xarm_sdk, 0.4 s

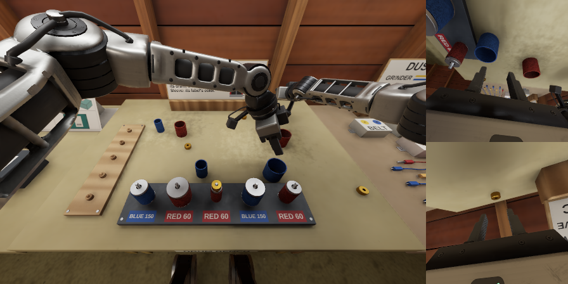R 737 -325 909, 79 -8 -61, 9 100 0, 43. L 398 -188 952, -10 -51 -85, 98 -20 0, 46. Base. Head 0 47. Camera 120 0 1259, 68 0 -73, 0 -100 0
right.set_servo_cartesian([737.4, -325.3, 908.7, -179.8, 52.7, 174.7])
right.set_gripper_position(334)
left.set_servo_cartesian([398.4, -188.2, 952.2, -180.0, 31.6, 78.5])
left.set_gripper_position(356)
base.move(0.0, 0.0, 0.0)
head.move(0.0, 47.0)

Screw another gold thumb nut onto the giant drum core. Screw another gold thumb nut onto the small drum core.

right.set_servo_cartesian([764.6, -324.4, 890.0, -180.1, 57.9, 175.2])
left.set_servo_cartesian([499.4, -172.6, 932.2, -180.1, 41.9, 98.9])
left.set_gripper_position(333)
base.move(-0.1, 0.0, 0.0)
